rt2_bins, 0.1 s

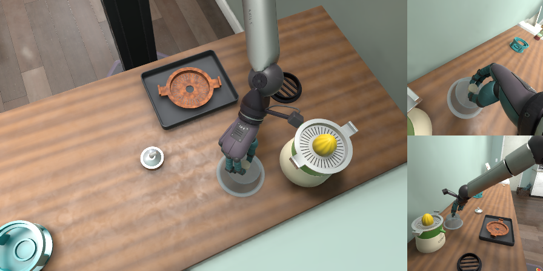R 712 70 84, 29 12 -95, 36 -93 0, 19, tips 15 28 124, 24 62 125, 7 62 125, -9 40 59, -21 40 53. Camera 864 -156 847, -32 20 -92, 42 91 5

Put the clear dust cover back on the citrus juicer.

0 128 128 142 128 128 128 244 128 128 128 128 128 128 128 128 128 128 129 127 128 129 127
